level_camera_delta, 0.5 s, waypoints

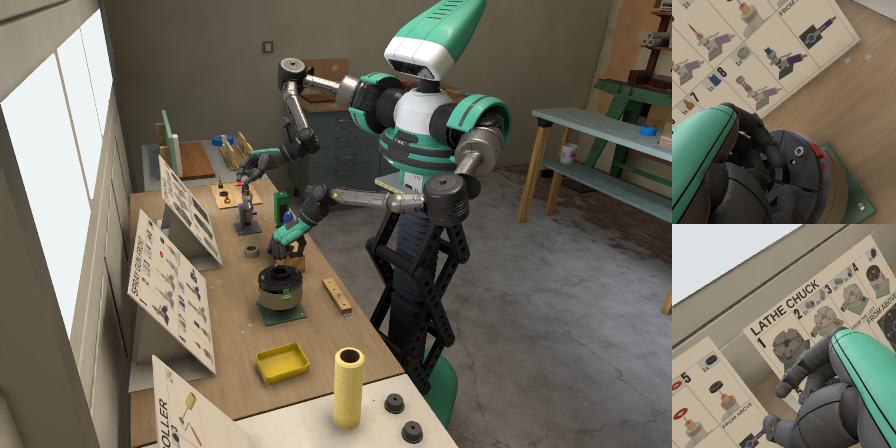R -255 510 1287, -51 57 -64, -78 0 62, 7, tips 15 31 125, 16 63 125, 6 43 74, -10 40 66, -22 39 59. L -120 689 1137, 0 100 0, 96 0 27, 7, tips 17 -31 106, 18 -63 108, 7 -43 74, -10 -41 66, -21 -39 59. Base. Camera 832, 1 45 89, 100 -3 0

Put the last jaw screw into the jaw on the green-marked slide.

R501500500500500500499t500500500i500500500m500500500r500500500l500500500 L618535501500524500499i500500500m500500500l500500500
